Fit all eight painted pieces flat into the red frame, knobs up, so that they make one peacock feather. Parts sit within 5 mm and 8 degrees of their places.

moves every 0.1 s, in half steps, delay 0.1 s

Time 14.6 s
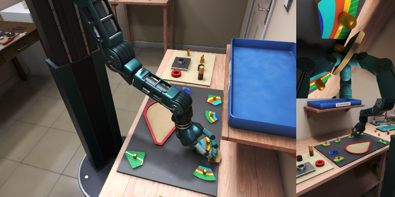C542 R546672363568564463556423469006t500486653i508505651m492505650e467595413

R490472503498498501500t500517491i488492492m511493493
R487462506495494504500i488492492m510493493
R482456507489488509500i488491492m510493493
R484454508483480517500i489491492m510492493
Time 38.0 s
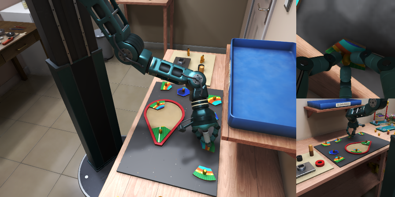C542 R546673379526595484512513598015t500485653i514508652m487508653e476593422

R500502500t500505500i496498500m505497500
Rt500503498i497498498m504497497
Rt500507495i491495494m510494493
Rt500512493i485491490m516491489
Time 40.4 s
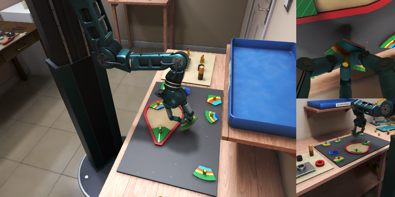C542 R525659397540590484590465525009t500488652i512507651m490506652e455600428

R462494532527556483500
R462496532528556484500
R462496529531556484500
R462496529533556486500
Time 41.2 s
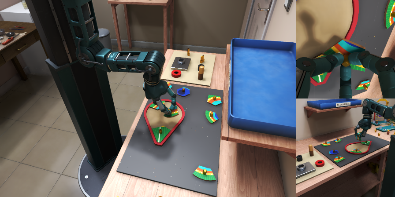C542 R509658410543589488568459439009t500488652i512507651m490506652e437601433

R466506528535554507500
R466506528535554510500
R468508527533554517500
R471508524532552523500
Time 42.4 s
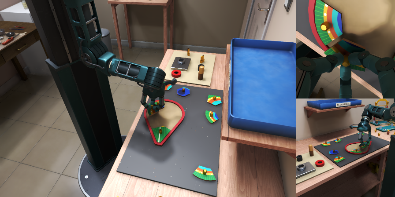C542 R493666424486598513485511402009t500488652i512507651m490506652e440601432

R500518500502504509500
hold
R498500501500500500500
hold
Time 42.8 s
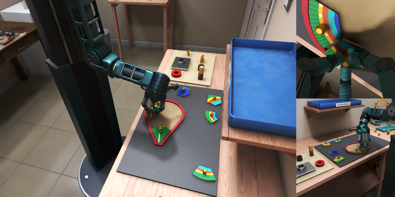C542 R493669424481597514482510402009t500488652i512507651m490506652e444601430

hold
R498504501
R497508503
R498512501
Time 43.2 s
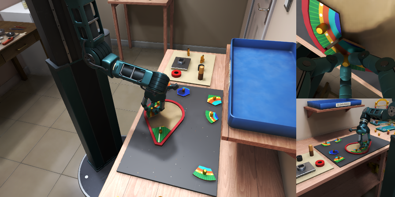C542 R492670424481597513482510402009t500488652i512507651m490506652e444601430

R498510501
R498510501500502500500
R495508504t500509496i489493494m512494493
R497506503t500503499i496498498m504498498
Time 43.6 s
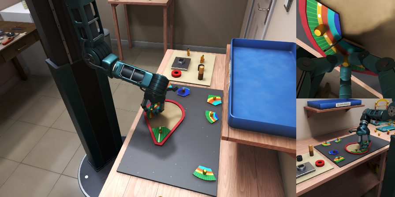C542 R492672425481597514482510402009t500488652i512507651m490506652e444601430

Rt500499500i501500500m499500500
R500500500t500499500m499501500
R500496500t500498500i501501500m499501500
Rt500498500i502501500m498501500
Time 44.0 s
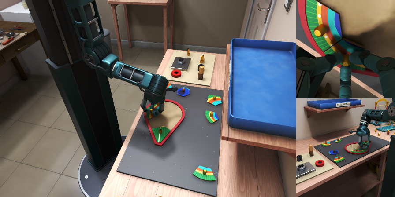C542 R491672425481597514482510402013t500486652i514508652m488507652e443601430

Rt500497499i503502499m498501499
Ri502501500m498501500
Rt500498500m497502500
R500498500t500498501
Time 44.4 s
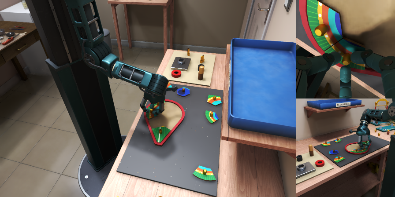C542 R491672425481597514482510402018t500483651i516509651m486508652e443601430

R500490500
R500480500
R500472500
R503470503499500498500
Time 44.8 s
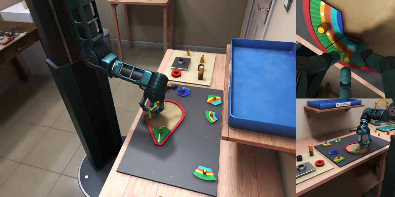C542 R491669425481597514482510402021t500481652i516509652m484509652e443601431

R504480515497498490500i500500501
R507494530492494478500
R512504552489490465500
R519504570490486456500
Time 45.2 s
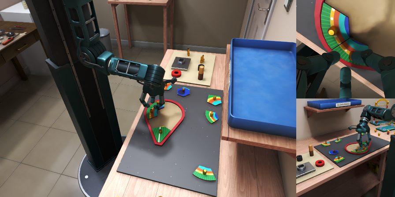C542 R493666429491599509485508401021t500481652i516510653m484509652e438601433

R525500583494482455500
R531496591499478462500
R537496594502478477500
R541498593503478495500
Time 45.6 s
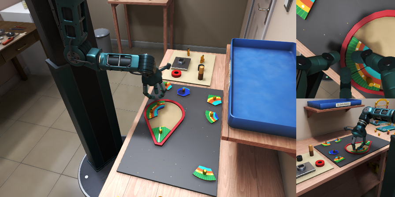C542 R499666446517598506501506400021t500481652i516509653m484509652e425600435

R545502595502476509500
R547504597500476518500
R541502590498478523500
R534502576497482521500
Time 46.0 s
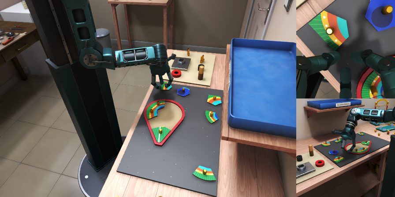C542 R508666466509599508516506402021t500481652i516509653m484509652e438601431

R524506553497488515500
R514508533499492511500
R506504513
R503500503
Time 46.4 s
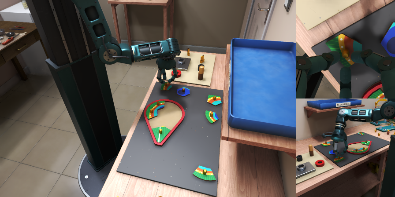C542 R512668476498600506524506403021t500481652i516509653m484509652e454600436

R500500500500500500500
hold
R500502500
R500514500
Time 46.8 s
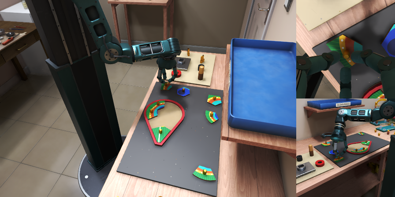C542 R512668476498600506524506403021t500481652i516509653m484509652e455600436

R499528498500498497500
R500530500
R500524500t500503500i497498500m502499500
R500514500500500500500t500505500i495497500m504498500
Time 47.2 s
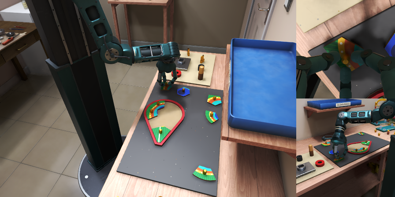C542 R512673476499600506525506403021t500481652i516509653m484509652e455600436

R500508500t500505500i495497500
Rt500505500i495497499m504498500
Rt500505500i495497499m504498500
Rt500502499i496498498m503498499
Rt500507496i490494494m509495495
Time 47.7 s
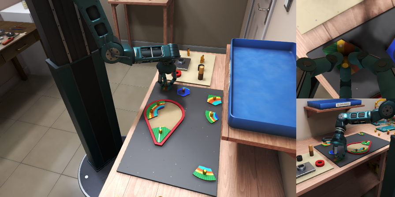C542 R512674476499600506525506403011t500487653i512507653m487507653e456599436

Rt500511493i484491490m515492490
Rt500513493i483490490m516491490
Ri484491490
R500492500
